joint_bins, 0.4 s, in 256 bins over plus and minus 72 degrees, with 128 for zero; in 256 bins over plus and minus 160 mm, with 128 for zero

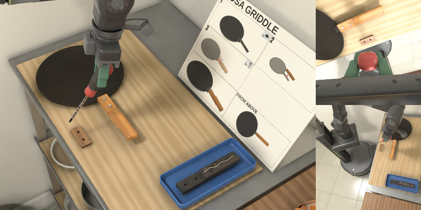R joints 38 31 66 1 94 7, 411 -347 224, -14 14 -98, -70 -71 0, 31. Torso joints 418. Camera -215 -880 996, 58 35 -73, 52 -86 0

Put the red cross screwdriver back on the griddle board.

128 134 126 121 137 102 0 128
